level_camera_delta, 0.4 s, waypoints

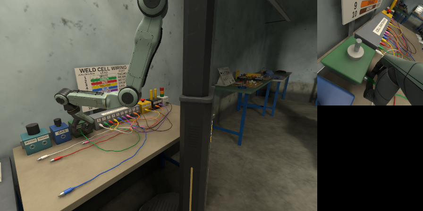R -477 428 821, -28 95 -13, 70 30 65, 2, tips 24 41 128, 24 69 130, 8 54 75, -14 52 67. Base. Camera 458, -1 30 95, 100 3 0

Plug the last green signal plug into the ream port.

R495498504499504499498t501512494i502488493m500500500r500500500 B500500500
